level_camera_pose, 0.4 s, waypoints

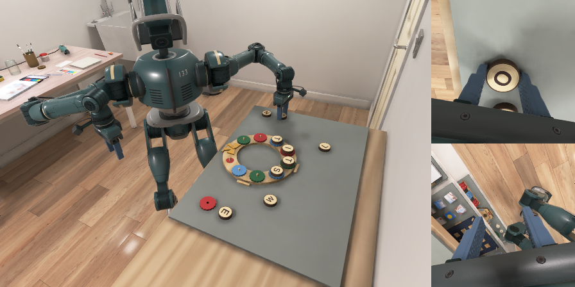R -398 604 755, 0 100 0, -71 0 71, 54. L 272 731 1131, 2 100 1, -62 1 -79, 45. Base. Camera 760, -4 62 79, 100 7 0
R400651439500600500429500571054 L568683533502600501438501421045 B500500500

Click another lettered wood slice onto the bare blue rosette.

R400651439501600500429500571054 L568679533502600501439501421035
